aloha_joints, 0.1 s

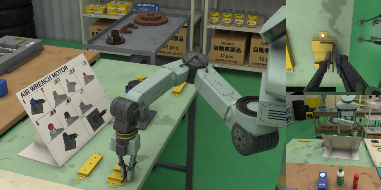R joints 51 106 -87 121 -75 85 164, 625 74 23, 0 -1 -100, -100 7 0, 14. Torso joints 574. Base. Camera 225 1184 905, 26 -85 -45, -96 -29 -1
[0.898, 1.852, -1.511, 2.120, -1.304, 1.485, 2.859, 0.12, 0.574, 0.000, 0.000, 0.000]

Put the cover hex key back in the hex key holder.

[0.903, 1.860, -1.489, 2.109, -1.281, 1.495, 2.848, 0.12, 0.574, 0.000, 0.000, 0.000]
